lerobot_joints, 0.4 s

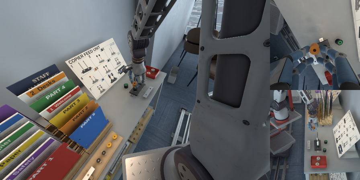R joints -12 20 120 0 40 -17, 747 93 157, 1 1 -100, 88 47 1, 21, tips 18 -19 147, 18 18 147, -18 12 145, -18 -12 145. Torso joints 363. Head -9 47. Camera 306 177 574, 67 -11 -73, -16 -99 0
{"j1.pos": -11.6, "j2.pos": 19.9, "j3.pos": 119.8, "j4.pos": 0.3, "j5.pos": 39.7, "j6.pos": -16.5, "grip.pos": 17, "thumb_x.pos": 18.5, "thumb_y.pos": -19.2, "thumb_z.pos": 146.7, "index_x.pos": 18.4, "index_y.pos": 18.1, "index_z.pos": 147.0, "middle_x.pos": -18.4, "middle_y.pos": 12.3, "middle_z.pos": 144.7, "ring_x.pos": -18.4, "ring_y.pos": -11.6, "ring_z.pos": 144.9, "t1.pos": 363.4, "pan.pos": -9.3, "tilt.pos": 47.2}

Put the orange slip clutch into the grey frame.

{"j1.pos": -8.5, "j2.pos": 24.5, "j3.pos": 107.6, "j4.pos": 0.2, "j5.pos": 47.3, "j6.pos": -19.6, "grip.pos": 5, "thumb_x.pos": 18.5, "thumb_y.pos": -14.3, "thumb_z.pos": 145.6, "index_x.pos": 18.4, "index_y.pos": 12.2, "index_z.pos": 145.0, "middle_x.pos": -18.4, "middle_y.pos": 13.2, "middle_z.pos": 145.2, "ring_x.pos": -18.4, "ring_y.pos": -12.6, "ring_z.pos": 145.4, "t1.pos": 363.4, "pan.pos": -9.4, "tilt.pos": 47.2}
